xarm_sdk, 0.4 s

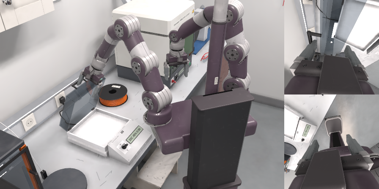R 286 17 364, 0 0 -100, 0 -100 0, 94. L 403 472 306, 17 45 -88, -63 -63 -45, 94. Camera -905 480 1112, 81 -19 -56, -26 -97 -4
right.set_servo_cartesian([286.0, 17.0, 364.0, 180.0, 0.0, 0.0])
right.set_gripper_position(850)
left.set_servo_cartesian([402.6, 471.7, 306.0, -152.9, 10.1, -40.0])
left.set_gripper_position(848)

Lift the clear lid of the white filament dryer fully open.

right.set_servo_cartesian([286.5, 17.7, 363.8, 179.9, 0.0, 0.0])
left.set_servo_cartesian([463.8, 537.1, 340.4, -149.3, 9.4, -40.1])
left.set_gripper_position(850)
